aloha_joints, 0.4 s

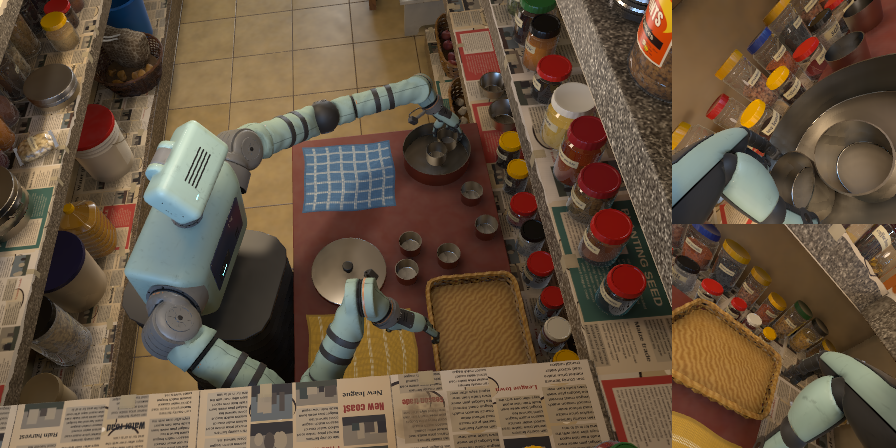R joints 64 29 -25 105 86 -141 101, 550 -110 1042, 0 0 -100, 100 0 0, 81, tips 13 -10 103, 18 89 104, 3 90 105. L joints 38 58 0 43 89 -69 -18, 552 611 845, 0 0 -100, -100 5 0, 41, tips 13 -2 105, 13 -74 105, 5 -38 53. Torso joints 242. Base. Camera 616 -570 2270, -20 49 -85, 97 21 -11
[0.661, 1.005, 0.008, 0.745, 1.552, -1.212, -0.306, 0.51, 0.013, -0.002, 0.105, 0.013, -0.074, 0.105, 0.005, -0.038, 0.053, 1.114, 0.507, -0.441, 1.832, 1.494, -2.452, 1.766, 1.00, 0.013, -0.010, 0.103, 0.018, 0.089, 0.104, 0.003, 0.090, 0.105, 0.242, 0.000, 0.000, 0.000]

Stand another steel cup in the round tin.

[0.666, 1.003, 0.007, 0.737, 1.551, -1.212, -0.310, 0.63, 0.013, 0.004, 0.105, 0.013, -0.081, 0.105, 0.005, -0.037, 0.058, 1.114, 0.507, -0.441, 1.832, 1.494, -2.452, 1.766, 1.00, 0.013, -0.010, 0.103, 0.018, 0.089, 0.104, 0.003, 0.090, 0.105, 0.242, 0.000, 0.000, 0.000]
